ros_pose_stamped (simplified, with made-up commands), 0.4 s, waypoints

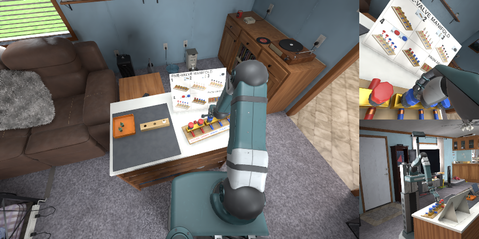R 592 -43 919, 3 0 -100, 99 -11 3, 0, tips 17 47 120, 23 57 124, 6 54 122. Base. Head 0 56. Camera 8 173 1744, 56 0 -83, 0 -100 0
pose: {position: {x: 0.5923, y: -0.0429, z: 0.9192}, orientation: {x: 0.746, y: 0.666, z: 0.010, w: 0.009}}
gripper: {position: 0.0000}
thumb: {thumb_x: 0.0166, thumb_y: 0.0470, thumb_z: 0.1200}
index: {index_x: 0.0232, index_y: 0.0566, index_z: 0.1236}
middle: {middle_x: 0.0059, middle_y: 0.0538, middle_z: 0.1218}
base: {forward: 0.0000, left: 0.0000, turn_left: 0.000}
head: {pan: -0.001, tilt: 0.980}

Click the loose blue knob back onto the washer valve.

pose: {position: {x: 0.5903, y: -0.0431, z: 0.9107}, orientation: {x: 0.746, y: 0.666, z: 0.005, w: 0.004}}
gripper: {position: 0.0293}
thumb: {thumb_x: 0.0141, thumb_y: 0.0208, thumb_z: 0.1265}
index: {index_x: 0.0252, index_y: 0.0649, index_z: 0.1278}
middle: {middle_x: 0.0071, middle_y: 0.0681, middle_z: 0.1285}
base: {forward: 0.0001, left: 0.0000, turn_left: 0.000}
head: {pan: -0.004, tilt: 0.980}
